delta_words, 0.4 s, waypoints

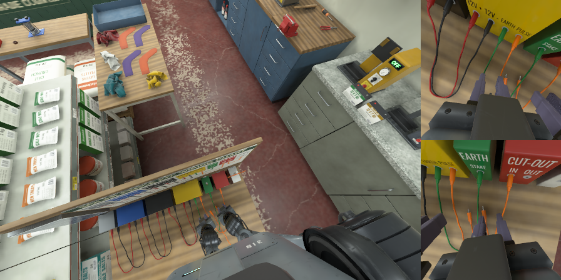R 73 975 -80, -21 93 29, 80 -1 60, 26. L -42 975 -137, -20 93 30, 82 -1 57, 26. Base. Camera 1061, 0 93 36, 100 0 0

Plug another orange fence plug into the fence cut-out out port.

R left 1 tipaway 0 L left 2 tipaway 0 B500439500
